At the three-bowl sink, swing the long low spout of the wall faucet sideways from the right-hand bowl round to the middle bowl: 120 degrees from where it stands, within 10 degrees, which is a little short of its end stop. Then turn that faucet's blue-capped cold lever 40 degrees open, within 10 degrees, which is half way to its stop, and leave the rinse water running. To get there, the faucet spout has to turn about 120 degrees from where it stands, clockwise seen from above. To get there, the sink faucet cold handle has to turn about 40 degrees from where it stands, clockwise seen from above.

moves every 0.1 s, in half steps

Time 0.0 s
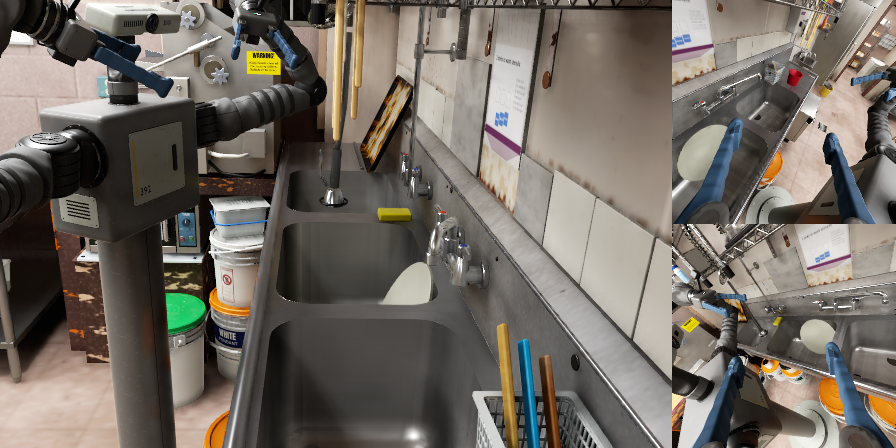C521 R424535512562544565558531424124e360580438 L463536599526549417409484462124e485564696

hold
R506506499497500500500
R511514499493498499500
R523526498488496498500
R534538497483494499500
R551554495476492498500
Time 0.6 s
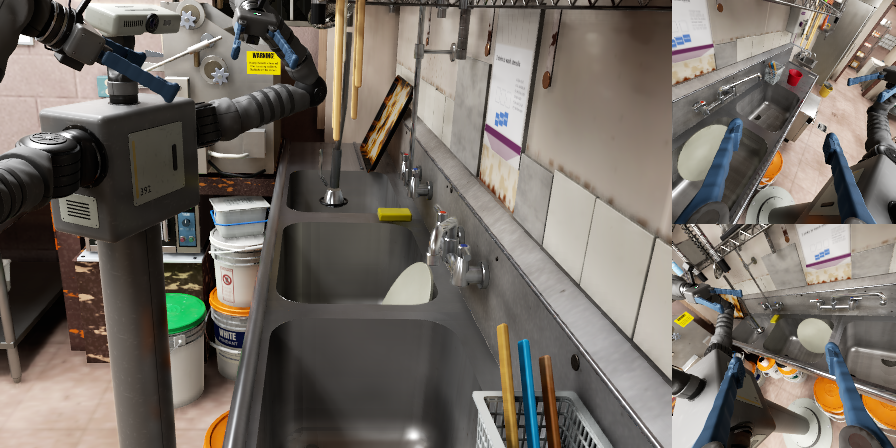C521 R427538512561547564559526424124e361580438 L463536599526549417409484462124e485564696

R568570493468490497500
R582584492461488497500
R591590489457486496500
R598592490455486495500
R603590488454486493500
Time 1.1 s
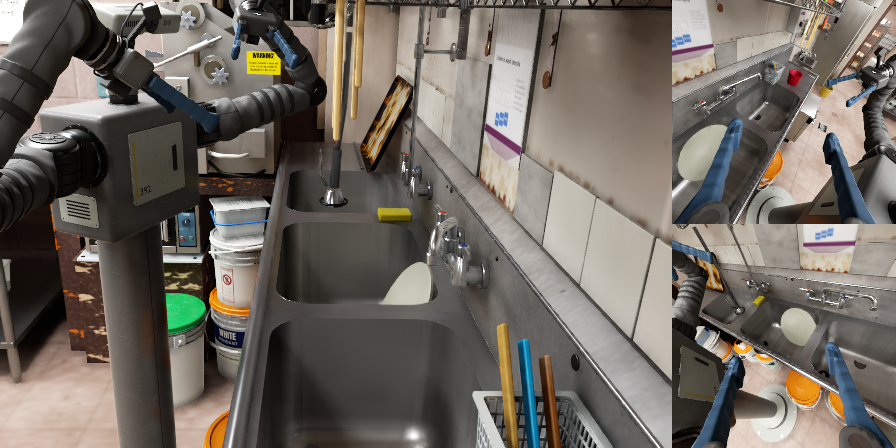C521 R443555510557561555567505426124e370581438 L463536599527549417409484462124e485564695

R605586488453486495500
R608582488453486495494
R613576489454486496500
R614572487454486496485
R618566485453486495500
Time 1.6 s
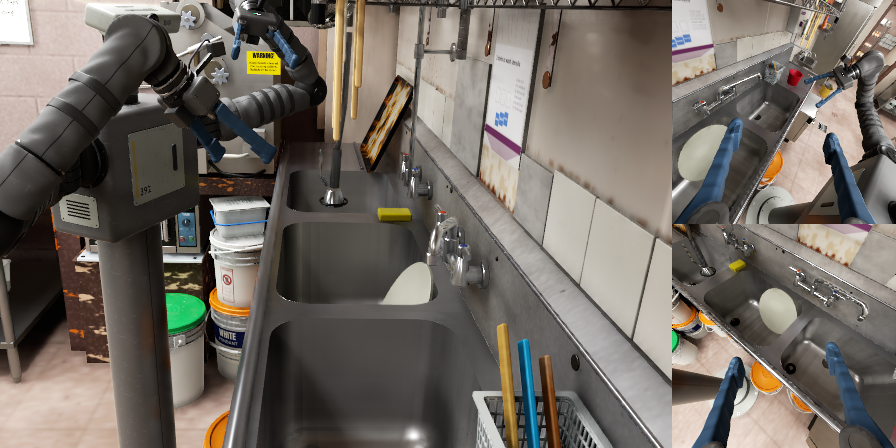C521 R466572508553575539574480436124e385579440 L463536599527549417409484462124e485564695

R621562485454486493475
R625556486454486493500
R626550484454488493465
R629544484454488493500
R631538485454486493492
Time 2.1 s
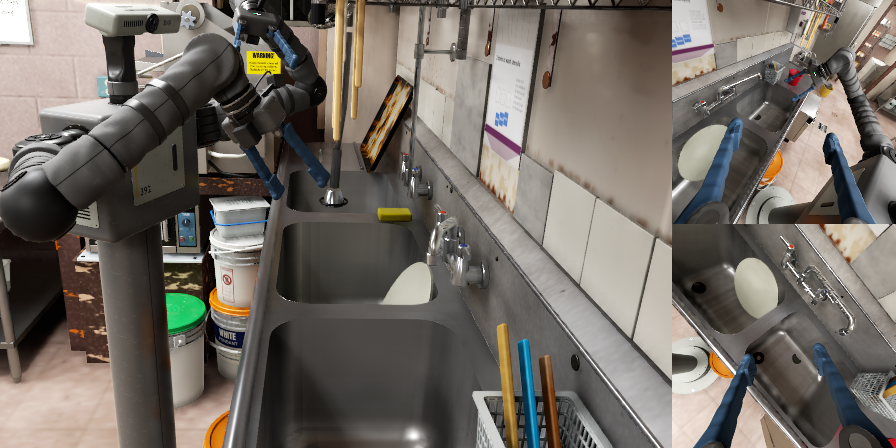C521 R491583505553583518579459454089e402573446 L463536599527549417409484462124e485564695

R632532484454486493500
R635526484454486493493
R638522483457488493500e586476560
R639520485461488494500e586482565
R640520483468492495500e585490570
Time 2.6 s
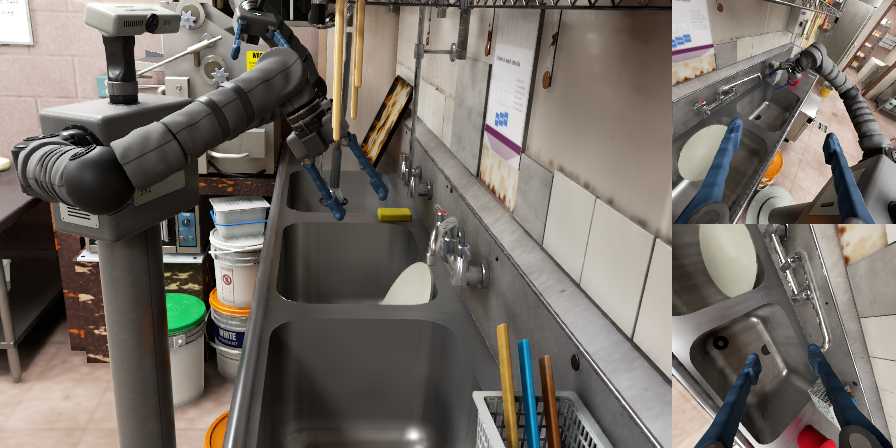C521 R516589502554584500581447476074e420567458 L463536599527549417409484462124e485564695

R639520485475494495500
R632524484484496495500
R619530487
R598538487
R576542490
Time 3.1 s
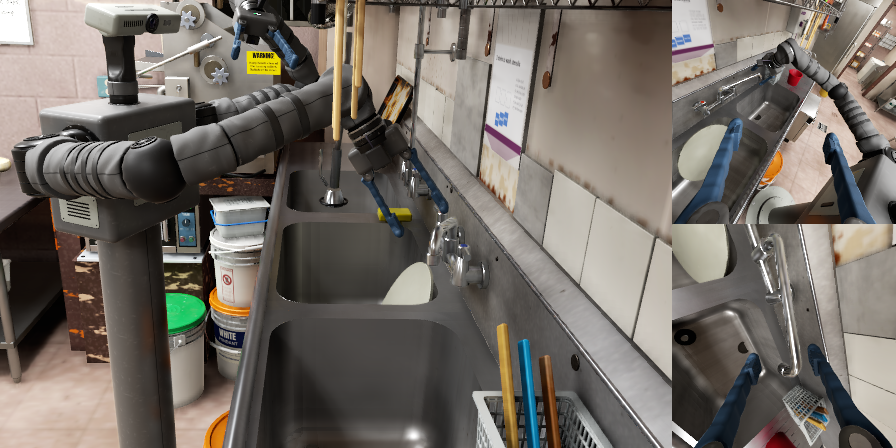C521 R542594499556582490581443488074e435567472 L463536599527549417409484462124e485564695

R550538492
R533530494
R518520497
hold
hold
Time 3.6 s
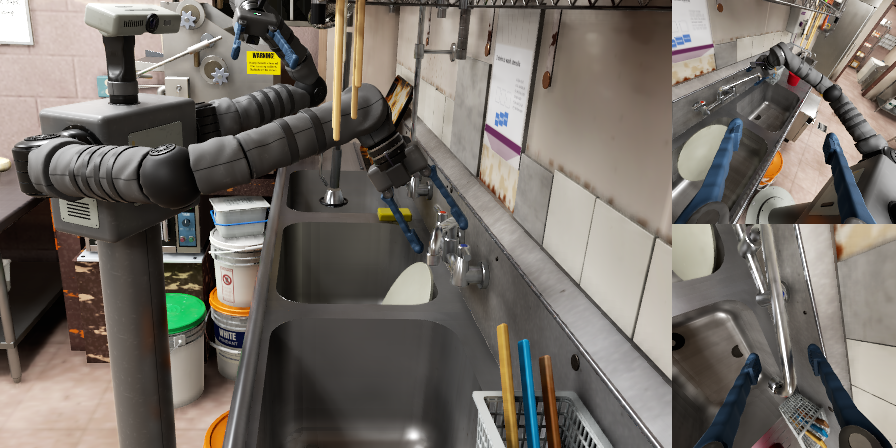C521 R552601497557582490581442487074e439571476 L463536599526549417409484462124e485564695

R501500498
hold
hold
R500498500499500502460
R497496500499500502460
R492496504502502501460
